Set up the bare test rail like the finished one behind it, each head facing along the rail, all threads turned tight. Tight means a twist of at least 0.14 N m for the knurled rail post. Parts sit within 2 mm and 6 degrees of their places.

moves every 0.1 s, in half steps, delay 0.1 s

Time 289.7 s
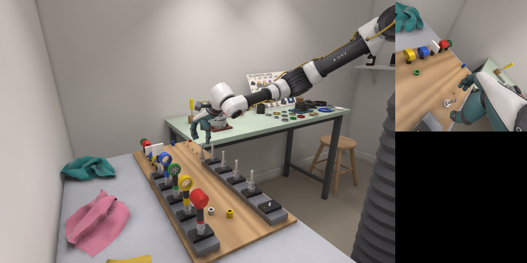C519 R501589475500600500434500575058t515510625i524583626m506583625r490540566l478539559e597534478

hold
hold
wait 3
R504502499t500507500i500495500m500495500
R504512499
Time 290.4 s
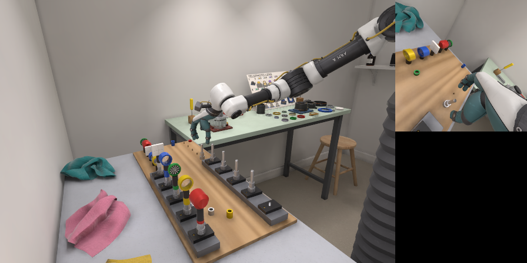C519 R501589475500600500434500575058t515510625i524583626m506583625r490540566l478539559e597534478

R504526499m500495500
R503538497t500505500i500495500m500495500
R503550497i500494500m500495500
R503556497t500504500i500494500m500495500
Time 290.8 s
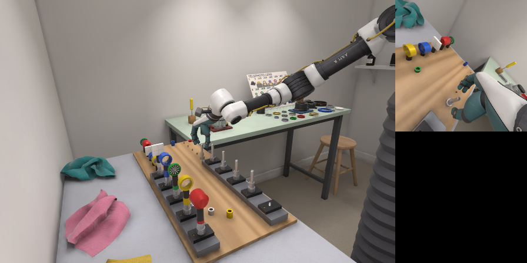C519 R501595475500600500434500575044t515518625i524577626m506576625r490540566l478539559e597537475

R504554499t500505500i500494500m500495500
R502548499i500494500m500495500
R502532499t499505500i500494500m500495500
R504520499t499505500i500494500m500495500
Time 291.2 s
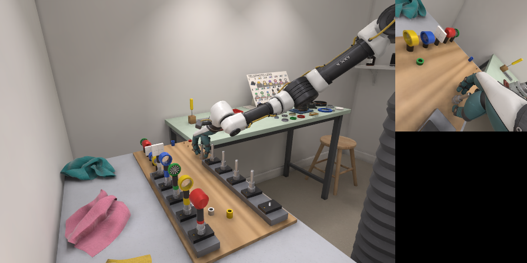C519 R501606475500600500434500575032t516523625i524569626m506570625r490540566l478539559e597542467

R504506499t500506500i500494500m500495500
Rt500506500i500494500m500495500
Rt500506500i500494500m500495500
Rt500506500i500494500m500495500
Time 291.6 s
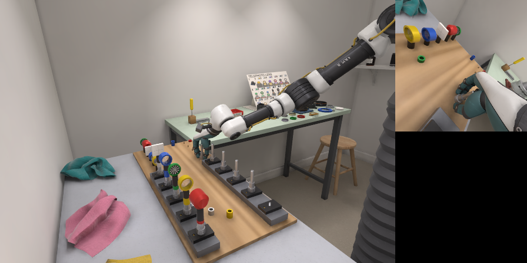C519 R501608475500600500434500575018t515529625i524562626m506564625r490540566l478539559e597543465

Rt500501499m500495500
Rt500505498i499497499m500499499
Rt501511497i498495498m500497498r500500498l501501499
Rt501517495i498493497m500495497r500500497l501501497
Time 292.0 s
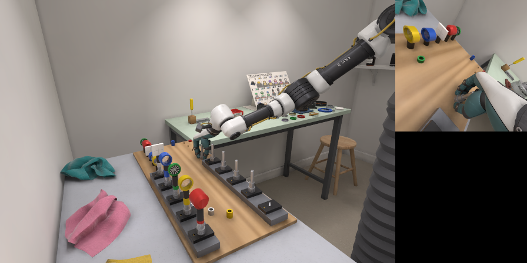C519 R501608475500600500434500575015t515530625i524559626m506562626r490540566l478539559e597543465

Rm500494497
Ri499491497m500493497r500500497
Rr500500497l500500498
Rl500500498
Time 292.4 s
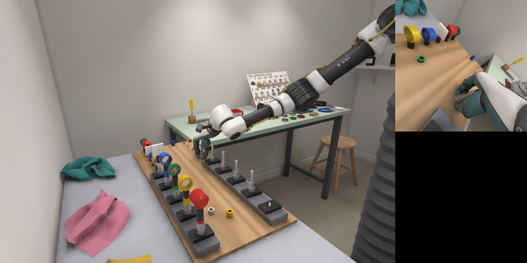C519 R501608475500600500434500575013t515532624i524559626m506562625r490540563l479540556e597543465

Rr500500497l500501498
R502490499
R502480499t502515495r500501497l500501498
R499464498500494500500
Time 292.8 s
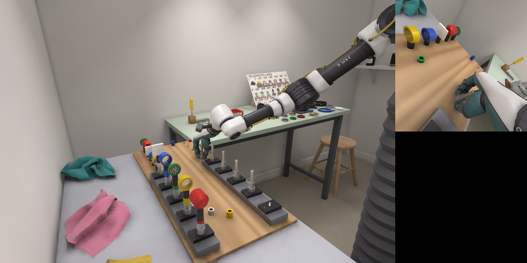C519 R501608475500600500434500575013t515532624i525559626m507562625r490540560l479541554e597543465

R495446493500482500500
R489438487500464500500t502515496r500501498l500501498
R482444474500444500500
R480460462500426500500
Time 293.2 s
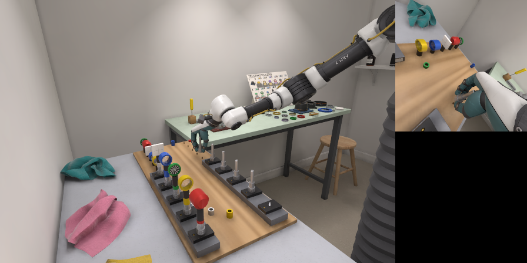C519 R499598473500600501422500563013t515532624i525559626m507562625r490542557l478541552e598539472

R480476450500410500500r499501499
R484486444498406501500
R490492442498412501500
R497494444498420501500
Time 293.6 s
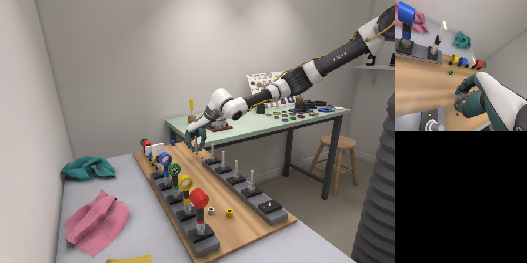C519 R495595465500600501401500515013t515532625i525559626m507562625r490542556l478542551e598533480

R503496442498424501500
R508494438500424500500
R513494434500422500500
R521496427500416500500
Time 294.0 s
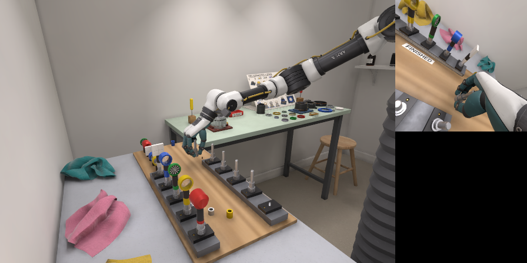C519 R495594453500600500407500462013t515532625i525559626m507562625r489542556l478542551e595531479

R528496418500412500500t503515495
R537496406500406500500
R551496397500402500500
R564496386498396501500
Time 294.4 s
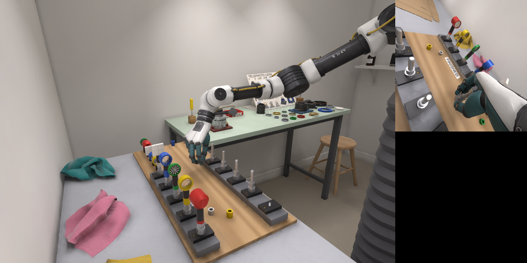C519 R500595435500600500452500412013t516532624i525559626m507562625r489542556l478542551e589531468

R577496382498396501500
R585494385500400500500
R591496392502406499500
R597496396502412499500
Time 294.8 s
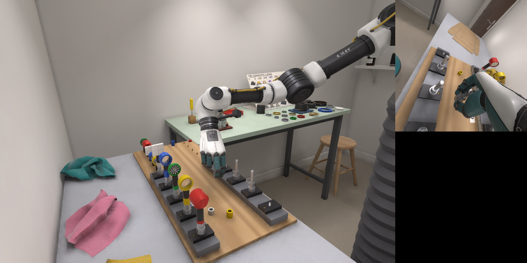C519 R515594412500600499520499402013t516532624i525559626m507562625r489542556l478542551e584532450

R601496403500418500500
R602496411500424500500
R595498422502434499500
R586498436502446499500
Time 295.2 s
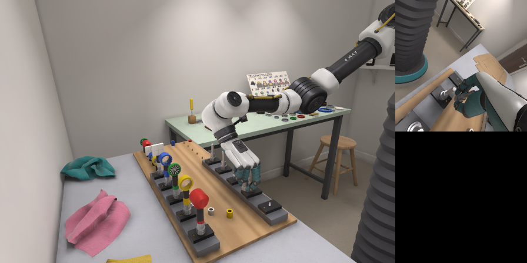C519 R534594392500600499569499427013t516532624i525559626m507562625r489542556l478542551e588538436

R566498453502460499500
R548498468500472500500
R526498482500484500500
R514496493
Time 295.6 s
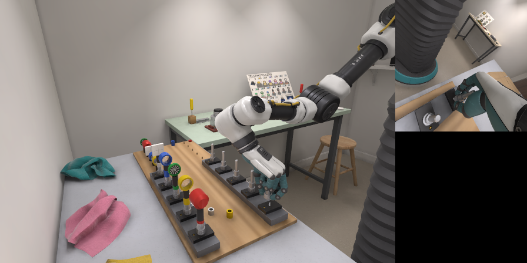C519 R545594383500600499585500447013t516532624i525559626m507562625r489542556l478542551e593543427

R508496497502498499500
hold
hold
hold
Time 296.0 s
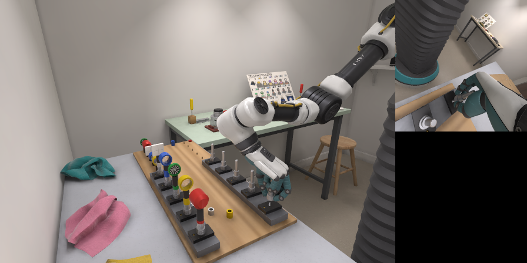C519 R546594383501600500586500449013t516532624i525559626m507562625r489542556l478542551e594544426

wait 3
R503498501
R503502501
R503506501
R503508501
R503508503
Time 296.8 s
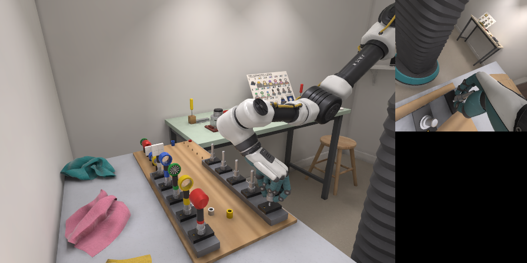C519 R546595383501600500586500449013t516532624i525559626m507562625r489542556l478542551e594544426

R503508503
R504506501
R504504499
R504502499
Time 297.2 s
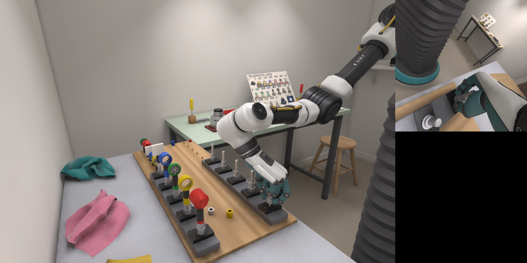C519 R546598383501600500586499449013t516532624i525559626m507562625r489542556l478542551e594544425

R503504501
R503504501
R503502501
hold
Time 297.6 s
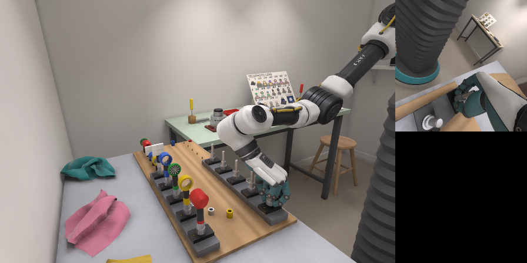C519 R546599383501600500586500449013t516532624i525559626m507562625r489542556l478542551e594544425

hold
R503498501499514503500
R503498501499536503500
R503498501500568500500
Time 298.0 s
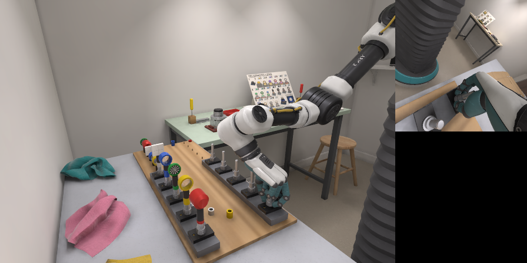C519 R546600383500600500583500444013t516532624i525559626m507562625r489542556l478542551e595544426

R503498501500598500500
R504498501500614500500
R504498501498616501500
R504498499498614501500
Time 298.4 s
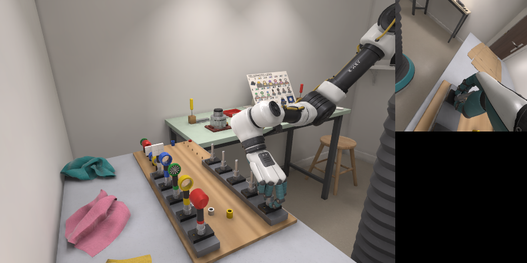C519 R547600383500600501532501405013t515533624i525559626m507562625r489542556l478542551e602552444

R504498499498614501500
R504498499500612500500
R503498497500612500500
R503498497501610502500
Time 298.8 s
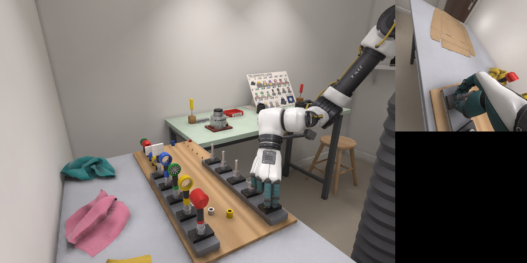C519 R547600383501600500457500410013t515533624i525559626m507563625r489543556l478542551e615559455

R503498497501614502500
R502498499501612502500
R501498497503616501500
R502498499503616501500t503514496i497491496m499492497
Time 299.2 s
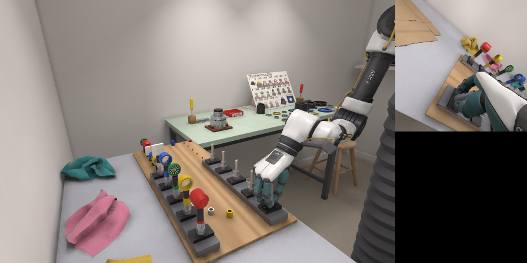C519 R547600383500600499407500464013t515533624i525559626m507562625r489543556l478542551e630566442

R501498497502618499500
R502498499502616499500
R502498499502618499500
R502498499502618499500
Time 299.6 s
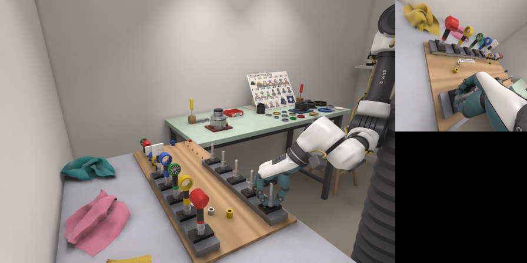C519 R547600383500600499409500543013t516532624i524560625m506562625r489543556l478542551e634565422

R502498499502616499500
R502498499502600499500
R503496501502580499500
R503496501500550500500
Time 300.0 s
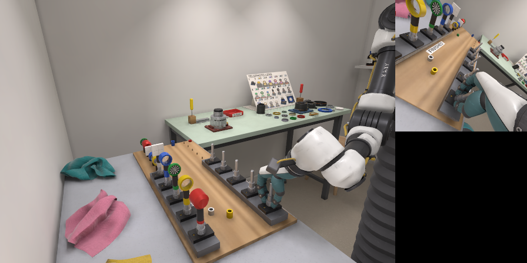C519 R546600383500600500462500593013t516532624i524559625m506562625r489543556l478542551e623557407

Rt501514496m500494498
R504496501500504500500
hold
hold
R504496501500482500500t500510497i499494498m500496498
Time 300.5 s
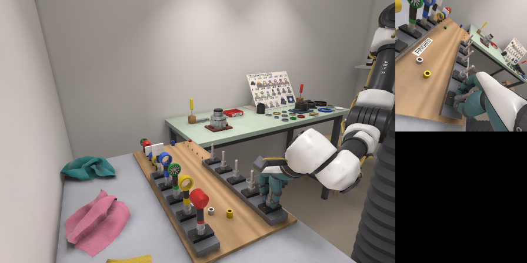C519 R546600383500600500477500597013t516532625i524559625m506561625r489543556l478542551e618553403

R505494502500460500500t500502500i500499500m500499500
R504494501500428500500t500498500i500502500m500502500
R503496501498402501500t499497500i500503500m500504500
R503496501499386503500t499495500i500506500m500506500r500500501l500500501
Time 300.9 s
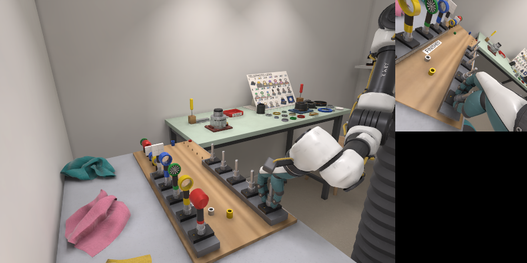C519 R546599383501600500454500589016t517531625i524561626m506562625r489543556l478542551e623557407

R501494502501384502500t498495499i499506499m500506500r500500503l500498504
R502496499501382502500t499497500i500504500m500502501r500499503l500499503
R499496498499384503500t499499500r500498507l501498505
R502496499499384503500m500499500l500500503
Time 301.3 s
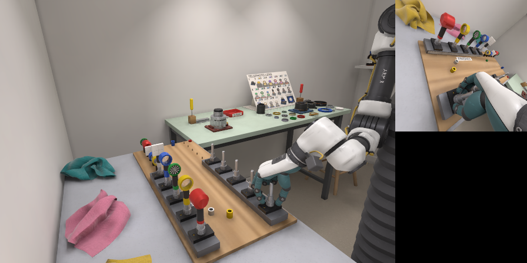C519 R546599383501600501405501530027t516526624i524567625m506568625r490542559l478540554e633565422

R502494499498386501500t500501500r500500504l500501503
R502496499500386500500r500500502l501500502
R501496497498390501500r500500502l501500501
R501496497498390501500
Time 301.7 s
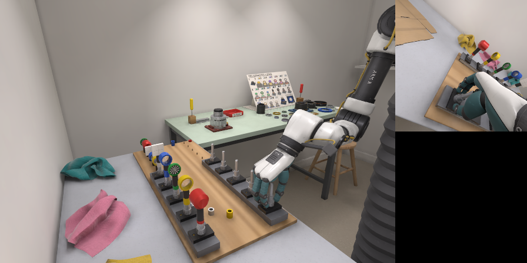C519 R546599383500600501412500453026t515526625i524567625m506567625r490541564l478541557e630566442

R502496499497390499500l500499501
R502496499499390498500
R502496499499390498500
R501494497499390498500l501500501
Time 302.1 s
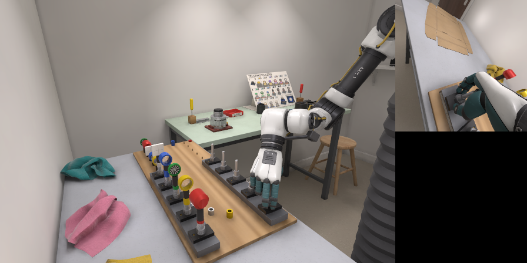C519 R547600383499600501468500405026t515526625i524567625m506567625r490540566l478539559e615559455

R499494498499392498500
R499494498499388498500
R502496499499386498500
R504494499499396498500
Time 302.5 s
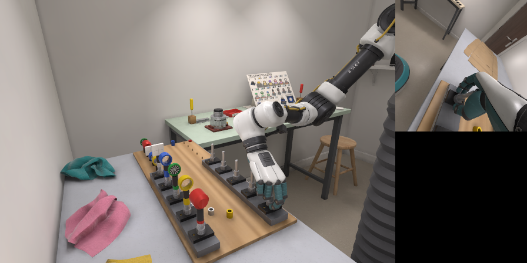C519 R546600383499600500541501409026t515526625i524567625m506567625r490540566l479539559e601552444

R506494498500416500500
R504494501502446499500
R505494502502476499500
hold
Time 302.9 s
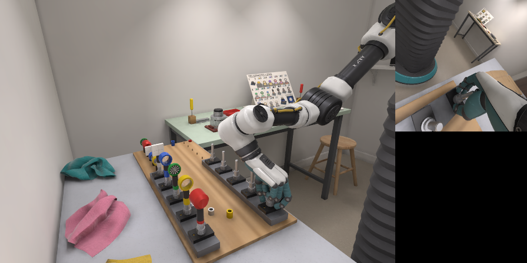C519 R546600382500600499583500445026t515526625i524567625m506567625r490540566l479539559e595544426

hold
hold
R502496499500502500500t500506500i500495500m500495500
R501496497500504500500
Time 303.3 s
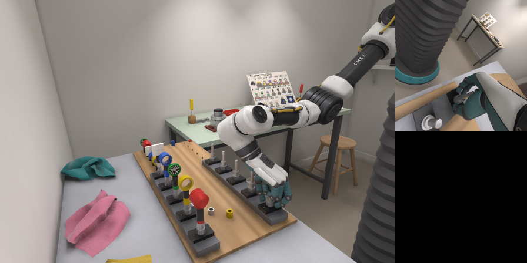C519 R547599383500600500586500449026t515526625i524567625m506567625r490540566l479539559e595544425

R502496499500506500500i500494500m500495500
R504496501500506500500t499500500i500494500m500495500
R504498501500506500500i500494500m500495500
R504498501500510500500i499499500m500495500
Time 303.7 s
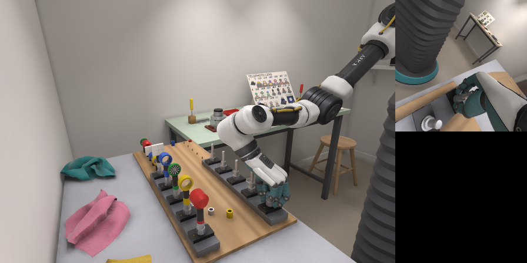C519 R546599383501600500584499446017t515530625i524562626m506562625r490540566l479539559e595544425

R503498501501522502500t501508498i499498499m500499499
R501498502501538502500t501515496i499496498m500498498r500500497l500500498
R501498502500568500500t502517495i499494497m500497497
R502496499498590501500i499492497m500494497l501500497
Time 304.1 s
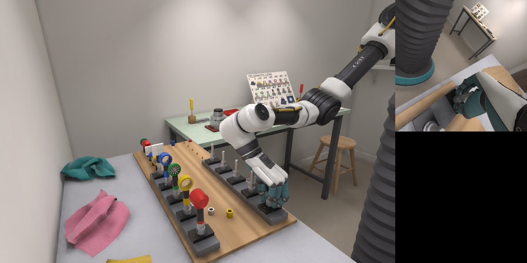C519 R546599383500600500576500435015t514530625i524560626m506560625r490540565l479539559e596547430

R504496499498582501500r500500497l501501497
R504494499498556501500t503514496
R504496499500540500500i498492498m499493497r500500497l500500498
R503496497500538500500r500501497l500500498
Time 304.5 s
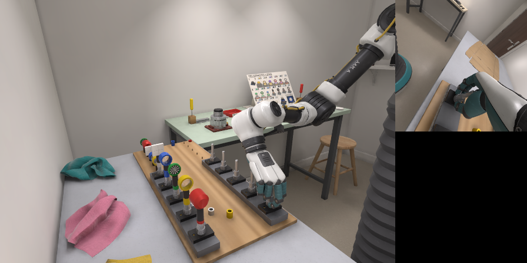C519 R546599383500600500533500406014t514532624i525560625m506561625r490540562l479540555e603552446

R503496497500538500500
R504496499498540501500t504515496r500501497l500501498
R502496499500562500500
R502496499500588500500
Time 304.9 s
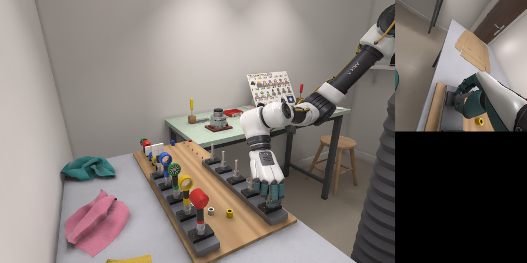C519 R546599383500600500507500400013t514531624i524560626m506560625r490541559l478540553e607554452

R504498499500606500500i498492497m500495498r500501498l500501498
R504496499501610502500
R503496497501610502500
R501498497501610502500
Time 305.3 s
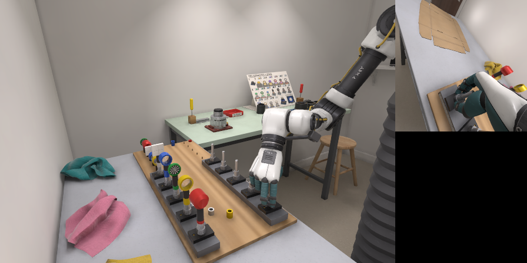C519 R546599383501600500453500412013t515532625i524560626m506560625r490542557l478541551e620561453

R501498497503612501500
R501498497502614499500
R501498497502614499500
R501498497503616501500
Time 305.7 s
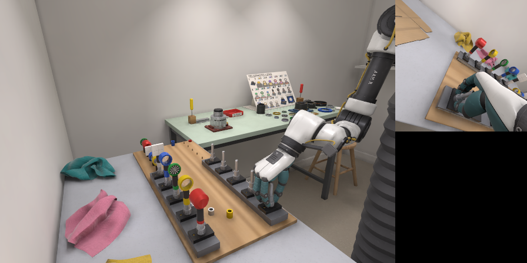C519 R546599383500600499405500468013t515532625i524561626m506560625r490542556l478542551e633567436

R501498497504616501500
R501496497502616499500
R499496498502616499500
R499496498502616499500
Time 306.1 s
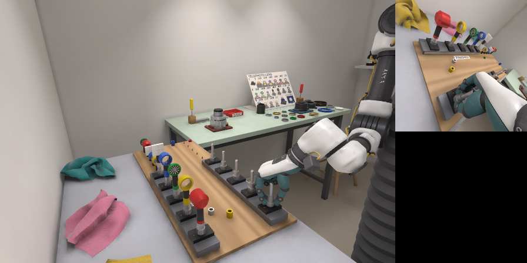C519 R547600383500600499416500554013t515531625i524560625m506560625r490542556l478542551e631564417

R502496499504604499500
R502496499502584499500
R502496499502554499500
R502496499501524497500
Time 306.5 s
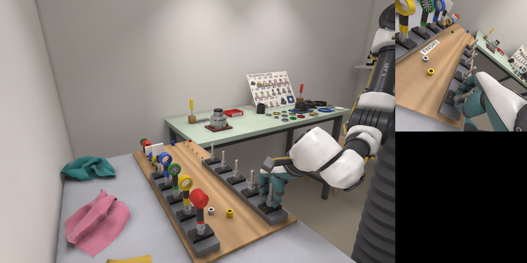C519 R546600383499600500471500596013t514531625i524560625m506560625r490542556l478542551e620555405

hold
hold
R500496500502482499500t503511497i499494498m500496498r500501500
R500496500502460499500t501503499i500498499m500499499r500501500
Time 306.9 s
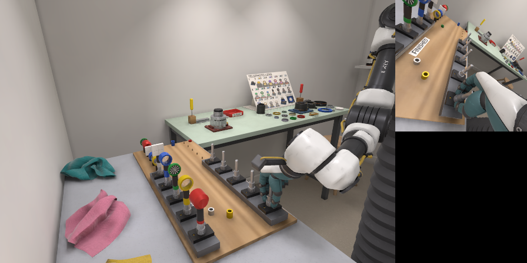C519 R547600383500600500481500598013t514531625i524560625m506560625r490542556l478542551e618553403

R502496499500428500500t500499500i500501500m500501500r500499500
R502496499500400500500t500497500i500504500m500504500r500499500
R502496499500384500500t500495500i500506500m500506500
R504496501501382502500t500495500i500506500m500507500r500499502l500499501
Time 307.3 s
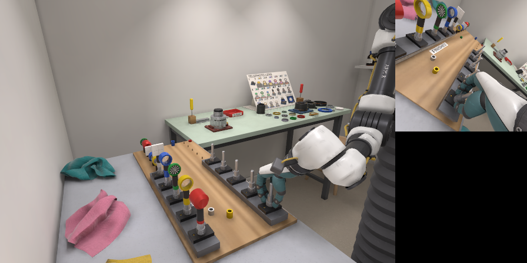C519 R546600383500600500441500581017t514529625i524562625m505562625r490542556l478542551e626559410

R504498501501382502500t500497500m501504501r500499506l501498505
R504498501500382500500t501500500r500499505l500498504
R502496499500384500500l501499506
R502496499500384500500r500500502
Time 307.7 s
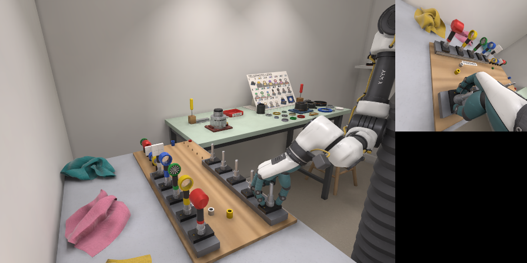C519 R546600383500600501401500514027t514525625i524568625m506568625r490541561l478540554e634566426

R502498499498386501500r500500502l501500504
R502498499497386499500r500500502l500500502
R502498499499386498500r500500502
R502498499499388498500r500500502
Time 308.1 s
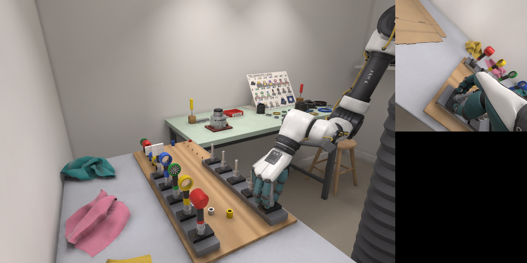C519 R546599383499600500415500447026t515526625i524568625m506568626r490541563l479539558e627565447

R502498499499390498500r500500502
R502498499499390498500
R502496499499390498500
R502496499499388498500r500500501
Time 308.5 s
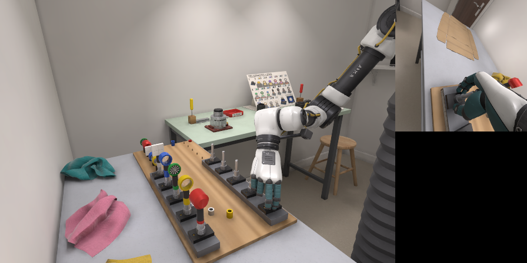C519 R546600383499600501485500401026t515526625i524568625m506568626r490540565l478539559e611557454

R502494499499386498500
R503494497501386497500
R504494499501396497500
R506496498501416497500
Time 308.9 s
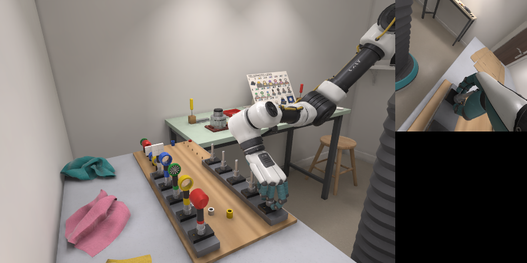C519 R546600383499600500550500413026t515526625i524568625m506568626r490540566l478540559e599550439

R504496501501446497500
R504494501502474499500
hold
R505496502500500500500
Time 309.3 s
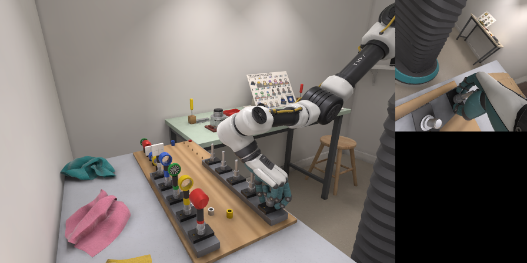C519 R546600383500600499586499448026t515526625i524568625m506568626r490540566l478540559e595544424

hold
hold
R502496499500502500500t500506500i499495500m500494500
R502494499500504500500
